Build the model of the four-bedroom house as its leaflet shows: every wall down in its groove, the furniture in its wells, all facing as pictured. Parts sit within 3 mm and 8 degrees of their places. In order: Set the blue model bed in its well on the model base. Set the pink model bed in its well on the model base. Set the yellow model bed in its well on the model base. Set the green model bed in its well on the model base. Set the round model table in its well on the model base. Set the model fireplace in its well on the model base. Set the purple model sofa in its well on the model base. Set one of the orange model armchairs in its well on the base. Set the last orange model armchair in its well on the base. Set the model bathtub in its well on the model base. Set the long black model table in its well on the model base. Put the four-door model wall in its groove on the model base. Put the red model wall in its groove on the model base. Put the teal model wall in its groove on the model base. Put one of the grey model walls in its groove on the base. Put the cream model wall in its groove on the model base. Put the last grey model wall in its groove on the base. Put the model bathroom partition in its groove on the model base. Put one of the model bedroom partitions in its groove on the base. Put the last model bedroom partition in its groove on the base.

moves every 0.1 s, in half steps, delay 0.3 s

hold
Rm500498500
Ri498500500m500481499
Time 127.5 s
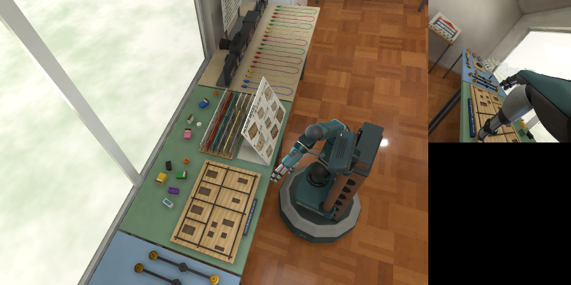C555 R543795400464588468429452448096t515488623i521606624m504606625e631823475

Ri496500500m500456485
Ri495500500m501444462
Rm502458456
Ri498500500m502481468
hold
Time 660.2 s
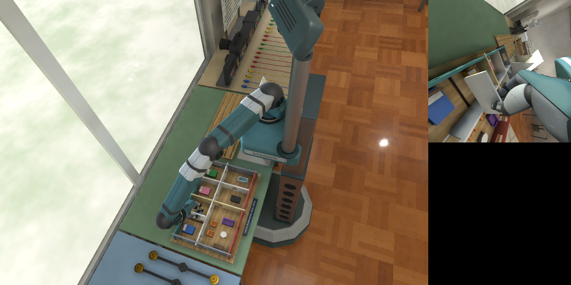C555 R442824371541590487530500595000t515539624i521555626m505554625e470727400

R496480501
R487484504501500496500
R481494507501500494500
R479502507501500492500
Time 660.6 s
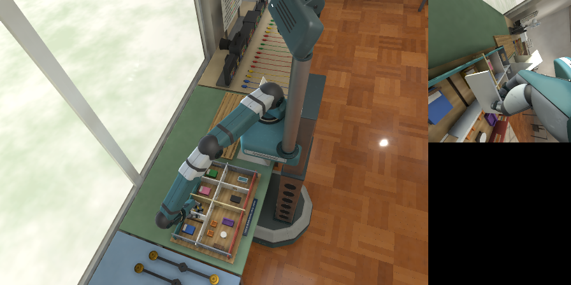C555 R442822371541590487530500595000t515539624i521555626m505555625e470724400

R487504506
hold
hold
hold
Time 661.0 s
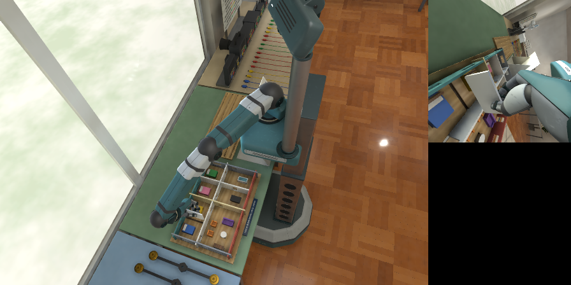C555 R438821372545588488530498595000t515539624i521555626m505555625e469730402

hold
R502508500495498503500
R504514503493498505500
R504510503
hold
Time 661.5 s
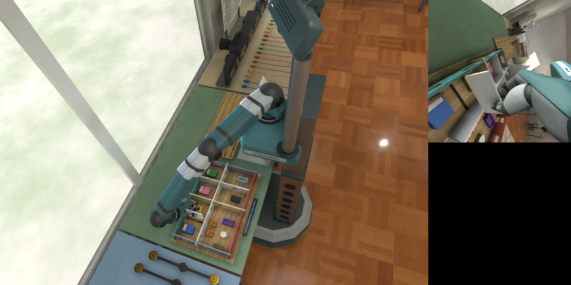C555 R438821373545588487531498595000t515539624i521555626m505555625e469731403

hold
hold
hold
R502500500
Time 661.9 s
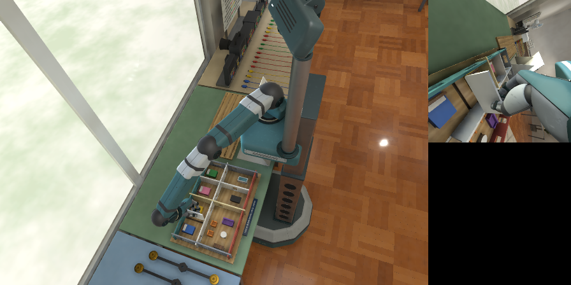C555 R438823373543589485530501595000t515539624i521555626m505555625e468728402

R502502500
hold
R500504500
R500508500
R500510500
R500508500
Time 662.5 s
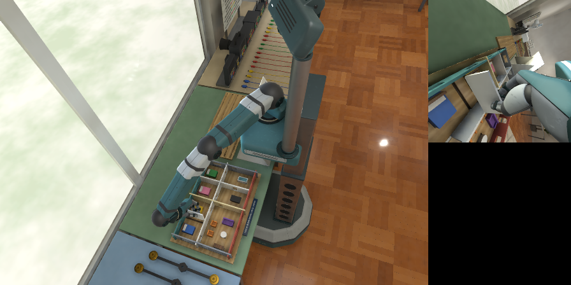C555 R439823373543589485530501595000t515539624i521555626m505555625e468728402

R500510500
hold
R502504500
R500500500
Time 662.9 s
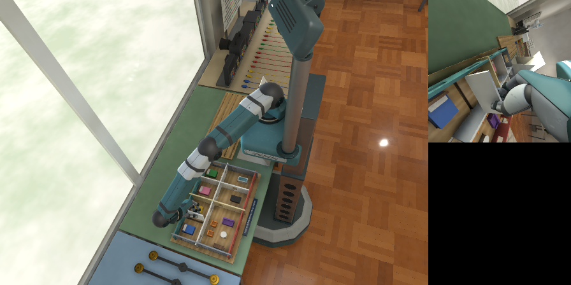C555 R439825373543589485530501595000t515539624i521555626m505555625e469731402

hold
hold
hold
R500500500
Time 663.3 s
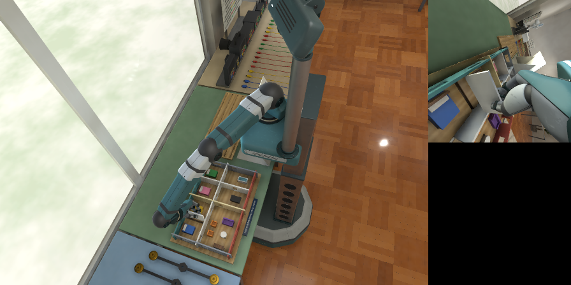C555 R439826373543589485530501596000t515539624i521555626m505555625e469732402

R500502500
R500504500
R500506500
R500506502e500500500
R502508502
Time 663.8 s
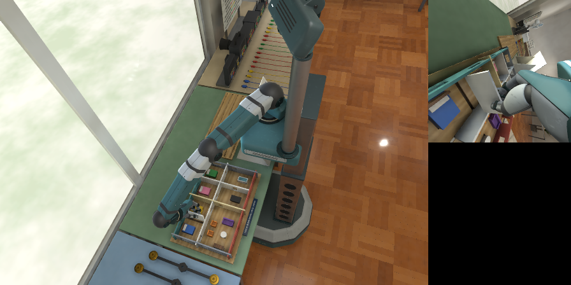C555 R439827373543589485530501595000t515539624i521555626m505555625e469732403

R500506500
R500506500e502506500
R502510500
R500510500
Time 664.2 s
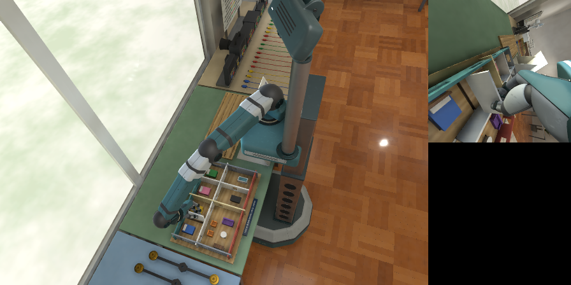C555 R439828373543589485530501595000t515539624i521555626m505555625e469733403

R500510500e500506500
R500510500
R500508500
R500506500
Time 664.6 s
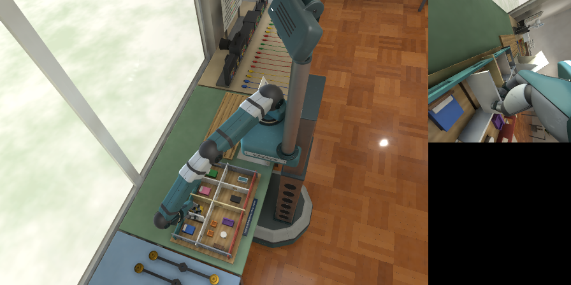C555 R439830373543589485530501595000t515539624i521555626m505555625e469736403

R502510502e500506500
R500508500
R500506500
R500504500
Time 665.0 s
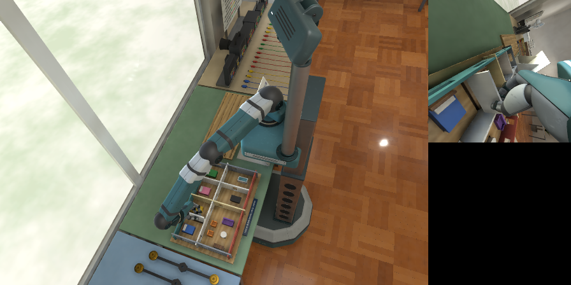C555 R439832373543589485530501595000t515539624i521555626m505555625e469738403

hold
R500502500
hold
hold
